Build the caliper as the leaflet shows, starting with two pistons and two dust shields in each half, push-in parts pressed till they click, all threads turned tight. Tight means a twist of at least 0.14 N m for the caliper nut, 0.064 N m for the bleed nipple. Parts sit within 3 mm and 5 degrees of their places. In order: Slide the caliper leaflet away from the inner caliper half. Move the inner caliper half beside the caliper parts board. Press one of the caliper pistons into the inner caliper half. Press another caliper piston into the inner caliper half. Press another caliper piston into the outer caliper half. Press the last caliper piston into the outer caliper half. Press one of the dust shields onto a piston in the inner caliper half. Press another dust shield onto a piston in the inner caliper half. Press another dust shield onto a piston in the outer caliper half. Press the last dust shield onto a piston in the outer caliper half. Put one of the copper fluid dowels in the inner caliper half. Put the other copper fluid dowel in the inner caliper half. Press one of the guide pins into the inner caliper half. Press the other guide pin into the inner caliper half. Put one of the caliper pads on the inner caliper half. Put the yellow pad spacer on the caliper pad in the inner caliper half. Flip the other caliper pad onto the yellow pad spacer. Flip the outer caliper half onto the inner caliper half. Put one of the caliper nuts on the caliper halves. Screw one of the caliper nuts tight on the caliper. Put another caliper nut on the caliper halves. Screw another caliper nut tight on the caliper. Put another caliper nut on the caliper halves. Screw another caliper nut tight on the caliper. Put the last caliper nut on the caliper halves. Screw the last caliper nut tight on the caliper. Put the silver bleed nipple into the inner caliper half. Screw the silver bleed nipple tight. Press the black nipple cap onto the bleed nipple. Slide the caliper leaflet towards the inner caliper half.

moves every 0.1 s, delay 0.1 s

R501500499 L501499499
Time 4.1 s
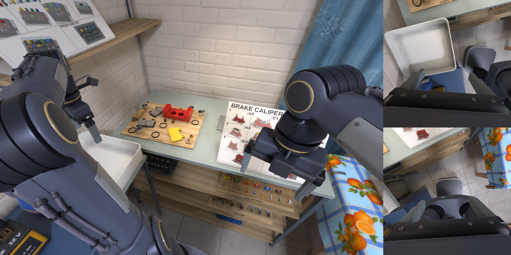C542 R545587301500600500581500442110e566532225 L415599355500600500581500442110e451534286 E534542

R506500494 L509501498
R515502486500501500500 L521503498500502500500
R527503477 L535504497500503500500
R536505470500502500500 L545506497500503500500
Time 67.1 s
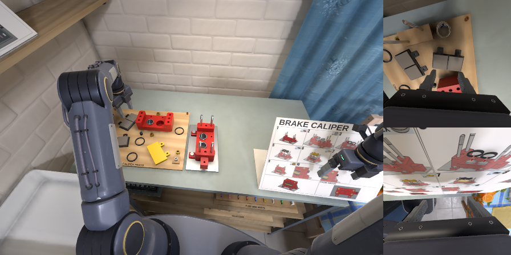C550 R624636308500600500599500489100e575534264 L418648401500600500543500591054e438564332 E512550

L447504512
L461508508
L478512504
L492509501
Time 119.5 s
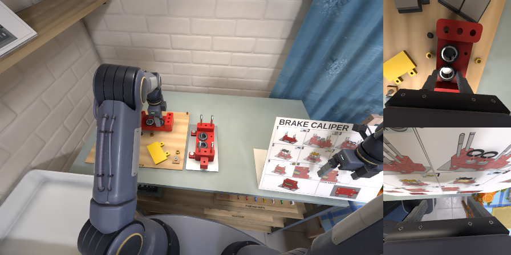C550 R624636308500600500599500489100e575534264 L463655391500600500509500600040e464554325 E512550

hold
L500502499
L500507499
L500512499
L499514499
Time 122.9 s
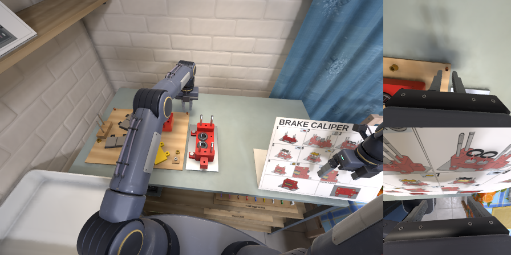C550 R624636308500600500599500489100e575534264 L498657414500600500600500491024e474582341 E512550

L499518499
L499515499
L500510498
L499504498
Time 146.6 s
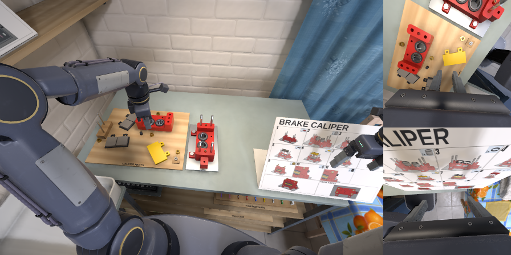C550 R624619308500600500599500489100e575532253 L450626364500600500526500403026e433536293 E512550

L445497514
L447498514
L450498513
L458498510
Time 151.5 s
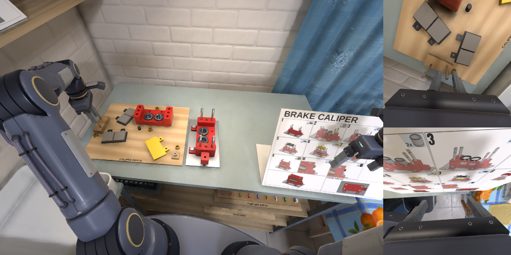C550 R624619308500600500599500489100e575532254 L396637380500600500526500403026e422551312 E512550

hold
hold
hold
hold
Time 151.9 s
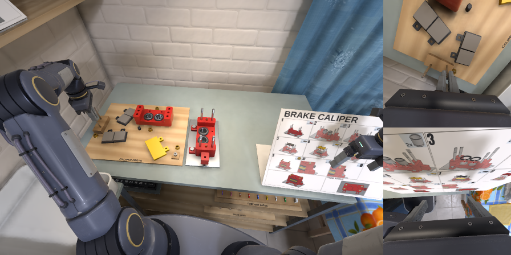C550 R624619308500600500599500489100e575532254 L396636380500600500526500403005e422551312 E512550

hold
L500487499
L503476499
L517470498
L533474497
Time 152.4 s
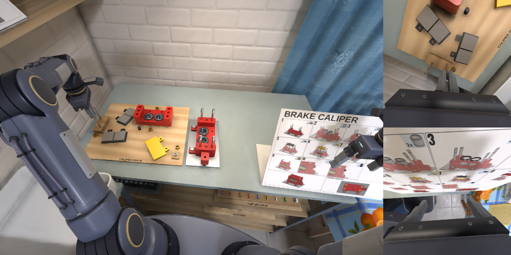C550 R624619308501600500599499489100e575532254 L398629380500600500526500403005e424548309 E512550

L547483496
L554492495
L557498495
L557498495
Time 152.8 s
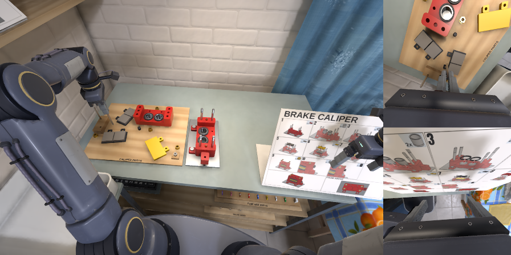C550 R624619308500600500599500489100e575532254 L422625378500600500526500403005e429543304 E512550

L558498495
L556498495
L557498495
L556497496
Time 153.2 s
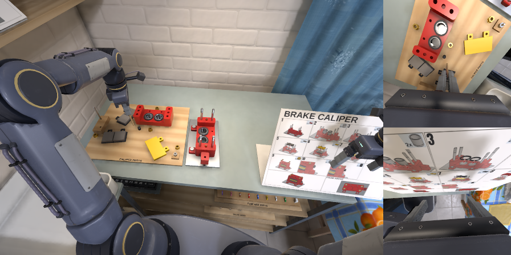C550 R624619308500600500599500489100e574532254 L443624376500600500526500403005e434540302 E512550

L558498496
L558498495
L557498495
L556497495
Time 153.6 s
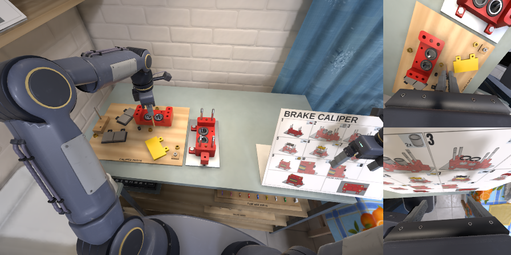C550 R624619308500600500599500489100e574532254 L467624374500600500526500403005e441539304 E512550

L557498496
L557498495
L557498495e529503510
L556498495
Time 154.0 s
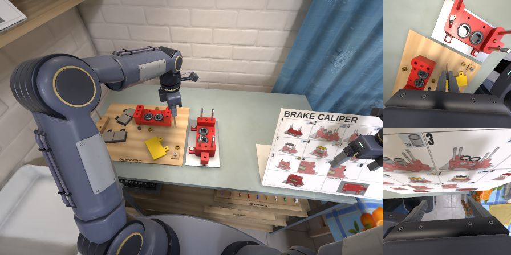C550 R624619308500600500599500489100e574532254 L493623371500600500526500403005e451540308 E512550

L558498496
L557498496
L556498495
L553499495
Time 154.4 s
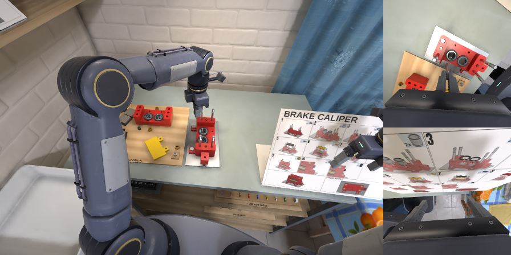C550 R624619308500600500599500489100e574532254 L514623369500600500526500403005e464544312 E512550

L539504497
L524509498
L510508499
L503502499
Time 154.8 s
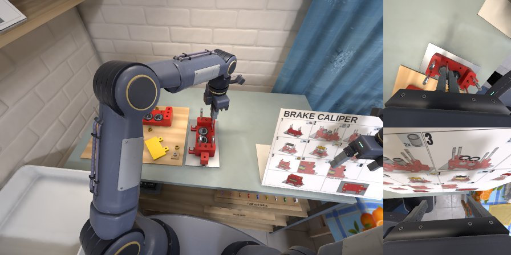C550 R624619308500600500599500489100e574532253 L526625368500600500526500403005e472547314 E512550

hold
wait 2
L498499499
L497499499
hold
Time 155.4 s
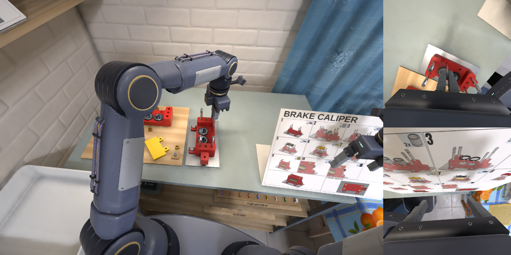C550 R624619308500600500599500489100e574532254 L526625368500600500526500403005e472547314 E512550

hold
hold
L499502500
L499505500
L499507499
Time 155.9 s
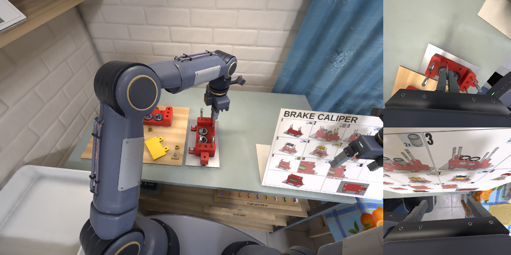C550 R624619308500600500599500489100e574532254 L525626368500600500526500403005e472547314 E512550

L499506499
L499505499
L498505499
hold
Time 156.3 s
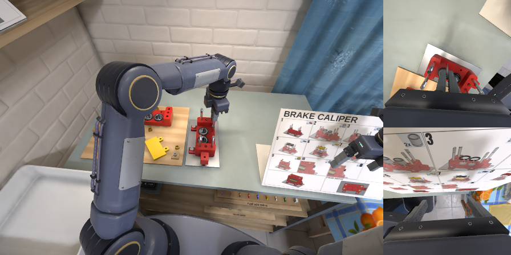C550 R624619308500600500599500489100e574532254 L525629368500600500526500403005e472547315 E512550

hold
hold
L499507499
L499515499
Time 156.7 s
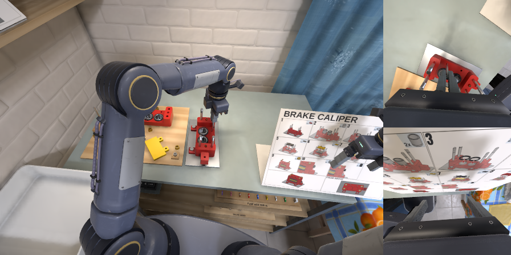C550 R624619308500600500599500489100e574532254 L525630368500600500526500403005e472548315 E512550

L499520499
L499518499
L499515499
hold
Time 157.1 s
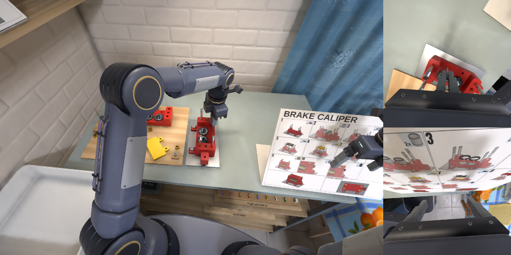C550 R624619308500600500599500489100e574532254 L525635369500600500526500403005e473549317 E512550

hold
L499505499500500500510
L499501499
L499499499
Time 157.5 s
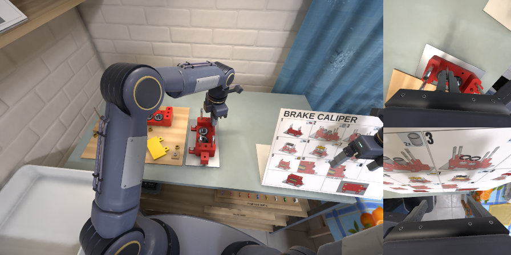C550 R624619308500600500599500489100e574532254 L525634369500600500526500403005e473549316 E512550

hold
hold
hold
hold
hold
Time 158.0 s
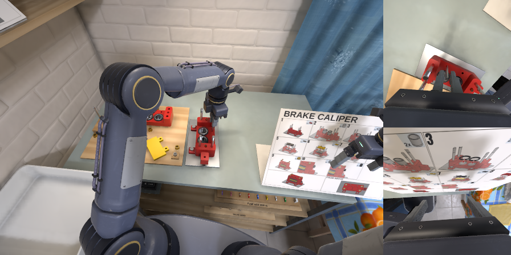C550 R624619308500600500599500489100e574532254 L525634368500600500526500403015e473548316 E512550

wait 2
L498487499
L494476500
L478474503
L459481506
